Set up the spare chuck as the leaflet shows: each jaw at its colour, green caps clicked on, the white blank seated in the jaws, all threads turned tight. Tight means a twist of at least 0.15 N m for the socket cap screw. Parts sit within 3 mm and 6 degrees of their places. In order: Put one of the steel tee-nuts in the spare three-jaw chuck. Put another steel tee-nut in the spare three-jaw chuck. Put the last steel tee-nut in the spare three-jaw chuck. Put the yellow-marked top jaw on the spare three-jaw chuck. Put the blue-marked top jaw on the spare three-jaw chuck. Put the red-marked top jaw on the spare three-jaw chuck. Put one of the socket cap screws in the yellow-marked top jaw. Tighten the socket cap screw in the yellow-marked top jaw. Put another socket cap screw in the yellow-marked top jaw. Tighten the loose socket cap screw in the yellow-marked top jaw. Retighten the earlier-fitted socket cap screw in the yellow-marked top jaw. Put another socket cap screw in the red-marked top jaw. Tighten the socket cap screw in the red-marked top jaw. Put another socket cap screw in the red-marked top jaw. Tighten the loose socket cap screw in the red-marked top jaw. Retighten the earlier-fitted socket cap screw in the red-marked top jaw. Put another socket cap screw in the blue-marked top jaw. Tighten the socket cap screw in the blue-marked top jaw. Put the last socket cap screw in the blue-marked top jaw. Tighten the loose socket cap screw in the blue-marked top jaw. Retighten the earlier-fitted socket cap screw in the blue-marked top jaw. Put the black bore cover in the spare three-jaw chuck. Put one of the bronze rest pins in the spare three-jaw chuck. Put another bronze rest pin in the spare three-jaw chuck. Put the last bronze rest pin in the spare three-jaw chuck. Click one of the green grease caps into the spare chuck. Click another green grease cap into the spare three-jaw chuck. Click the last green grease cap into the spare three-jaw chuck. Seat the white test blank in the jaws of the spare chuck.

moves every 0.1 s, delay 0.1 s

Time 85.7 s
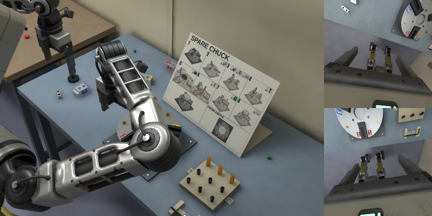C542 R469684443500600500576500435110e496641378 L419674493500600500576500435110e349629508

hold
R500494495 L498499504500498500500
R499485488 L495498510500495500500
R499482472 L491508518500484500500
R498486453 L487524526500468500460
R498496452 L486533529500458500460e481510506
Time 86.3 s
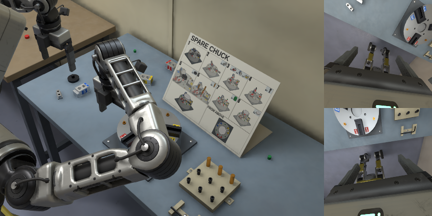C542 R469678435500600500576500435110e496640372 L416677499500600500586500450095e346630509

R499507465 L488532526500455500460e483508504
R500509482 L489528523500455500464e487507503
R500505494 L490525521500455500500e489506503
L491523520500455500500e491505502
L491523518500455500500e492504502
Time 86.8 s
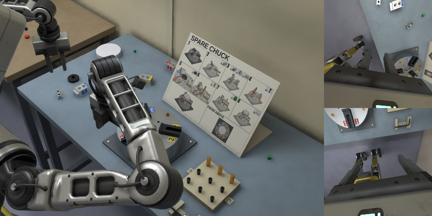C542 R468680422500600500576500435110e496645358 L410692512500600500595500532034e338635512

L491522517501455500500e493505502
L492521517501455500500e494504501
L492520517500455500500e494511504
L492519517500455500500e494513506
L492520517500455500500e494517507
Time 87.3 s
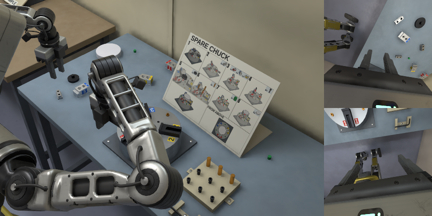C542 R468680422500600500576500435110e496645358 L405704521500600500538500592034e334638513

L492520516500455500500e494515505
L492520516500455500500e494514504
L492520517501455500500e495515505
L492521517501455500500
L492522517500455500500
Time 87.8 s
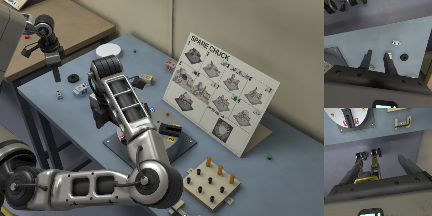C542 R468680422500600500576500435110e496645358 L400715531500600500456500590034e331647516

L492522518500455500500e496515503
L491523519500454500500
L490524520500455500500
L490525521501455500500e497515503
L488529524501455500500e499519504
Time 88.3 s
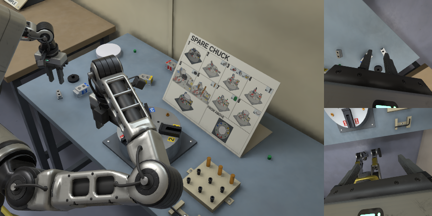C542 R468680422500600500576500435110e496645358 L395728541500600500403500525034e330654518

L487534527500455500500e502516503
L488533524500463500500
L492529517500476500500
L495519510501487500500
L498508504
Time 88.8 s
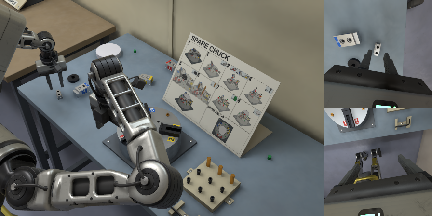C542 R468680422500600500576500435110e496645358 L390745552500600499408499461034e331662520

L500501501
hold
hold
L501507500
L501514500499501500500
L501516500
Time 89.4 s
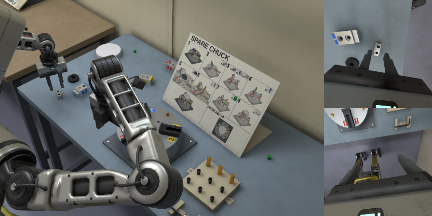C542 R468680422500600500576500435110e496645358 L390747553500600500408500460034e332664520

L501514501500501499500
L500509500
hold
L500500500
L500500500500500500466
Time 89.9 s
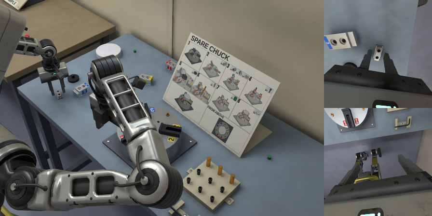C542 R468680422500600500576500435110e496645358 L390753553501600500408500461034e334666520

hold
hold
hold
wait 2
L498490499
L494480498
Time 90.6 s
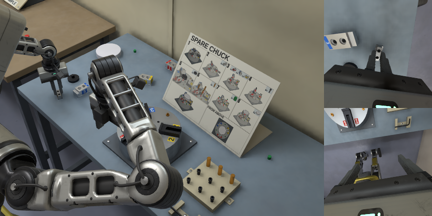C542 R468680422500600500576500435110e496645358 L390752553500600499408500461014e334666520

L484472494
L472467489e463493491
L466466487e457495487
L466468487e459499485
L473476489e469501487
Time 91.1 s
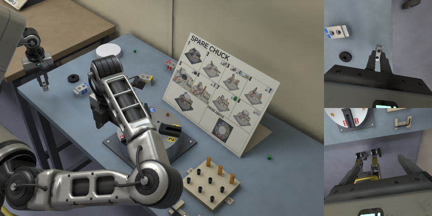C542 R468680422500600500576500435110e496645358 L377736548501600500408501461014e318662516

L481484493e480499490
L491491497e490501495
Le498501499
hold
L500500500
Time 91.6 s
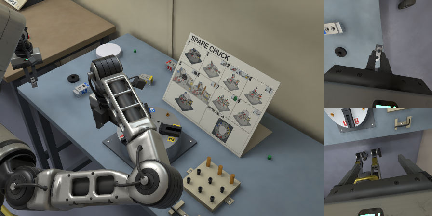C542 R468680422500600500576500435110e496645358 L370730546501600500408500461014e308662512

B501500501
B508500508
B521500522
B535501537
L500501502 B547502549
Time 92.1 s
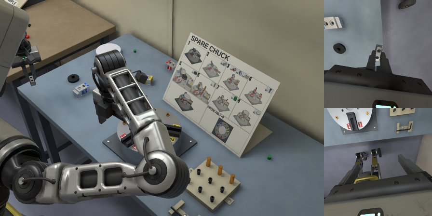C542 R471680430500600500579500438110e500645365 L368730549501600500410501457014e307662512

B555503557
B559503562
R500500501 B558503561
B553503556
B544503547
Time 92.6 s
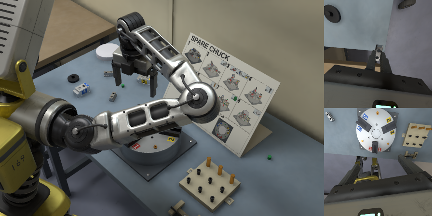C542 R480680475500600500590500457110e522645416 L353730569501600500421500438014e302662519

B532502534
B518500519
L501499498 B505500503
R500500497 B500500489
B501500475
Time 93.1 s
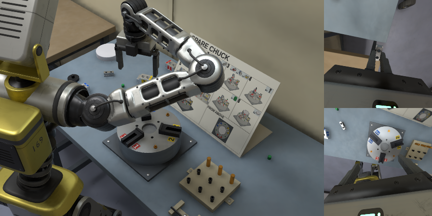C542 R480680493500600500593500464110e528645443 L346730576501600500427500432014e298662522

R501500500 L501500501 B503500462
L502500502 B505500451
B506499442
R500500499 L501499500 B507499434
B508500428
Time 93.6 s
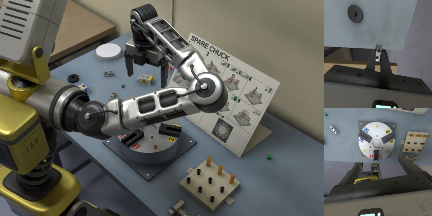C542 R489680480500600500586500449110e527645425 L371730585501600500416500446014e313662539

B508500426
R500500500 L500500500 B507500426
B507499429
B507499433
B506500441
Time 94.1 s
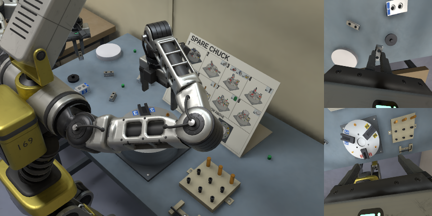C542 R498680458500600500568500427110e520645394 L414730592500600499404500471014e345662563

B504500450
B503500462
L499499500 B503500474
R500500501 B502500487
R500500502 L498500501
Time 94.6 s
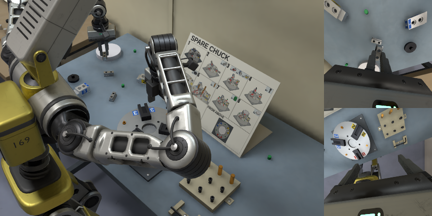C542 R500680445500600500557500418110e511645377 L438730590500600499401500486014e368662573

hold
hold
hold
L501493492
L503487481500502500500
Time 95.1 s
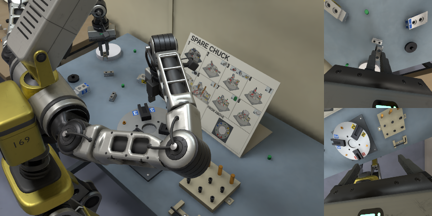C542 R500680445500600500557500418110e511645377 L437730590500600499401500486014e368662573

L506489464501505500500
L508494450501507500500
L509498443502509500500
L509499441502511500500e517491502
L510499441502513500500
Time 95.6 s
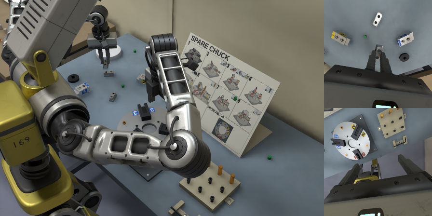C542 R500680445500600500557500418110e511645377 L441726566500600502400501498014e369661573

L510498441502514500500
L509499441502515500500
L509499441503516500500
L510499441503517499500e554483494
L511498441503518499500e560482488
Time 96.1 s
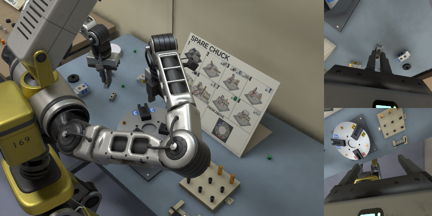C542 R500680445500600500557500417110e511645377 L446725534502600508403500526014e388655574

L511498441502518499500e563484481
L510499441502517499500e564488474
L510499441502517498500e564491465
L511499440502517498500e562492458
L511498440502516498500e557494452
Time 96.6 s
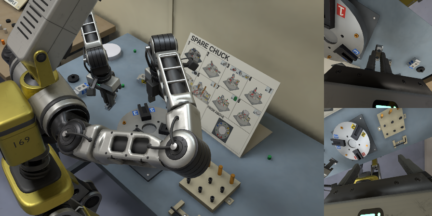C542 R500680445500600500557500417110e511645377 L452725502508599512417500556014e422647562

L511498440502514498500e550496448
L511499440501513498500e543499445
L511499441501512498500e536501444
L510504443501510498500e529503444
L509510448500508499500
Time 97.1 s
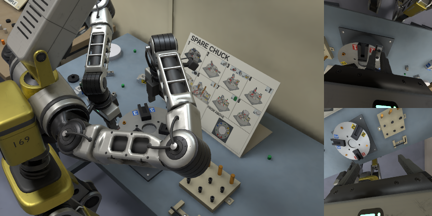C542 R500680445500600500557500418110e511645377 L458724470514598514433499575014e449645533

L507518467500506499500
L503523488
L501516499
hold
L501500500
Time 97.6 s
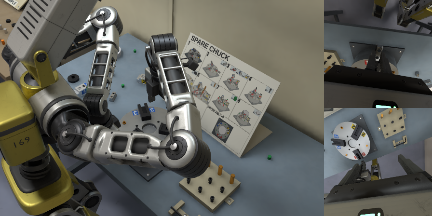C542 R500680445500600500557500418110e511645377 L460733459516598513439500579014e456650517

hold
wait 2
L501500501
L503500503500501500500
L504500504
L504500503
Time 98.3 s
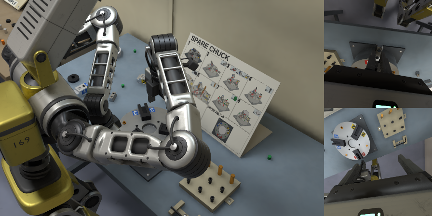C542 R500680445500600500557500417110e511645377 L460733459516598513439500579014e456650518

L504500503
L504500503
L502501503
hold
L499501501
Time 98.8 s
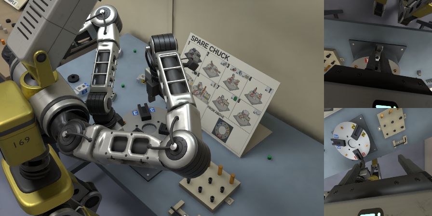C542 R500680445500600500557500417110e511645377 L462733461516598513439500580014e455650520

L499502502
L500502502499499502500
L501501503496496505500
L502500502494495507500
L503500502494495507500
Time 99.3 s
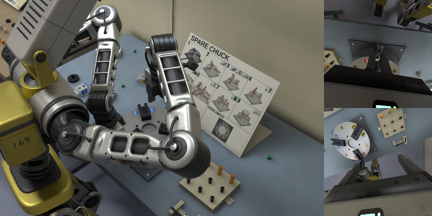C542 R500680445500600500557500417110e511645377 L462733461513599510438500578014e455651522

L503500502495495507500
L504500502496495506500
L504500503496496504500
L503500503497498503500
L503501503498499502500
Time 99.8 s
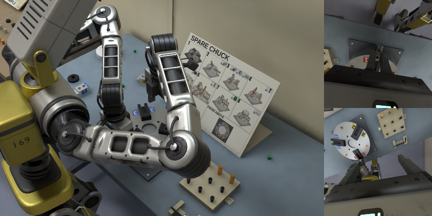C542 R500680445500600500557500418110e511645377 L464732462502600502431500573014e453654529

L504501503
L504501503500499501500
L504501504
L505501504
L505501504
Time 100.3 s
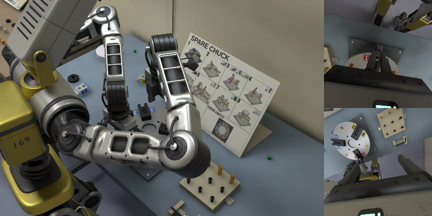C542 R500680445500600500557500417110e511645377 L466732464500600500430500572014e453655532

L504501504
L504501504
L505501504
L505501504
L505501504
